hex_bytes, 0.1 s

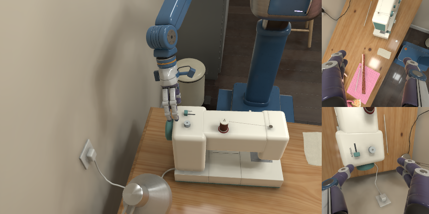R -16 738 627, 11 91 -39, -17 -37 -91, 99, tips 0 -59 145, 12 57 147, -12 57 147. L 582 547 664, -36 90 -24, -17 19 97, 126, tips 0 75 145, 12 -74 147, -12 -74 147. Camera 1099, -7 76 65, 100 9 0

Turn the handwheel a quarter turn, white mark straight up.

7477A086280A88382F375800800800800800800800800800800800800800800800000800800800800800800800800800
